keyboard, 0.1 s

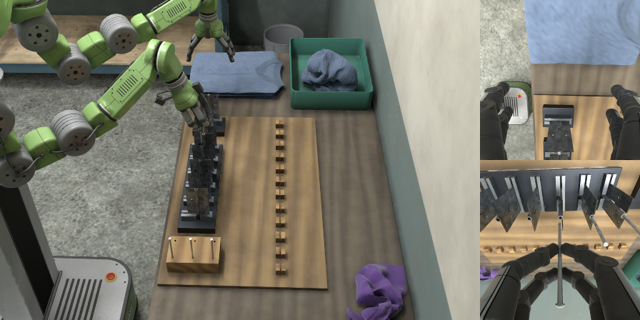R -120 1115 1372, 42 91 -2, 5 0 100, 1, tips 18 -8 147, 18 9 147, -18 6 146, -18 -7 146. L -119 1152 1786, 0 100 7, 100 0 -4, 126, tips 19 74 146, 18 -74 147, -18 -74 146, -18 74 147. Base. Camera 1369, -1 68 74, 100 2 0

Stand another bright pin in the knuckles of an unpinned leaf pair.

R> f4 x1
